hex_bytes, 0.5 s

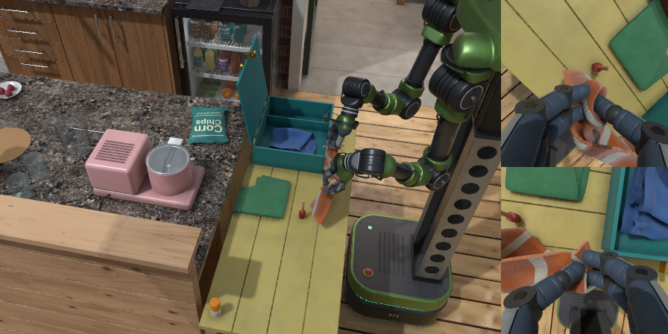R 294 1251 1337, -31 95 6, 0 -6 100, 0, tips 0 -8 144, 12 6 147, -12 8 146. L 259 1253 1119, -30 95 6, -52 -21 83, 0, tips 0 15 144, 12 -2 146, -12 -1 146. Base. Camera 1472, 0 72 70, 100 1 0

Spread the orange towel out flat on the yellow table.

8B182B5C5800800800FFF8008008008008008008008008008858875DC800800800FFF800800800800800800800800800800800800
